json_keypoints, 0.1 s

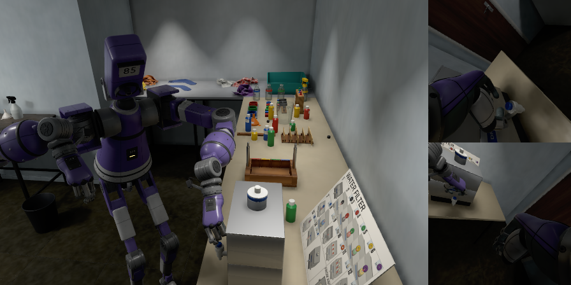R 442 -274 308, 0 0 -100, 100 9 -1, 0, tips 15 45 118, 22 46 124, 6 47 123, -10 42 58. L 655 38 132, 22 22 -95, -71 70 0, 13, tips 17 -27 106, 17 -66 107, 6 -43 74, -10 -40 66. Base. Camera 1259 -376 818, -75 51 -43, 58 81 -4
{"right": {"points": [443.1, -273.3, 427.7, 432.5, -274.7, 307.8, 452.4, -272.8, 307.7], "thumb": [14.9, 44.8, 118.1], "index": [22.4, 46.1, 123.6], "middle": [6.4, 46.9, 122.9], "ring": [-10.3, 42.4, 57.8]}, "left": {"points": [629.2, 11.6, 246.2, 643.9, 49.1, 132.0, 667.0, 26.1, 132.0], "thumb": [16.8, -27.3, 106.2], "index": [17.3, -66.5, 107.4], "middle": [6.5, -43.4, 74.1], "ring": [-9.7, -39.9, 65.7]}, "base": [0.0, 0.0, 0.000]}

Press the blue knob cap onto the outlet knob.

{"right": {"points": [443.3, -273.4, 427.6, 432.8, -274.8, 307.7, 452.7, -272.9, 307.5], "thumb": [16.9, 59.8, 109.1], "index": [21.4, 38.1, 119.6], "middle": [4.4, 37.9, 117.9], "ring": [-10.2, 42.9, 56.2]}, "left": {"points": [628.5, 10.9, 248.7, 642.8, 48.6, 134.4, 666.3, 25.2, 134.5], "thumb": [16.8, -27.4, 106.1], "index": [16.9, -66.4, 107.2], "middle": [6.5, -43.5, 73.7], "ring": [-9.8, -39.9, 65.8]}}
